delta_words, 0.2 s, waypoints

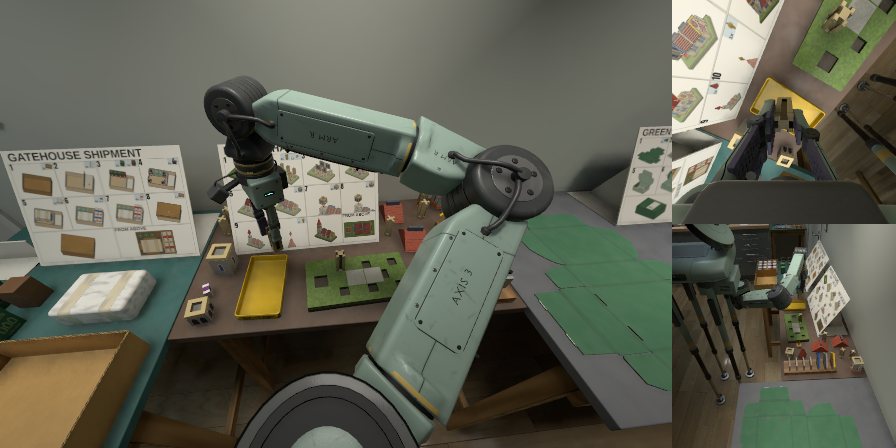R -138 340 349, -1 100 1, 58 1 -81, 21. Base. Head -5 43. Camera 1346, 0 68 73, 100 0 0

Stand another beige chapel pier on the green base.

R right 56 down 2 near 23 tipnear 1 cw 10 close 21 B500500500
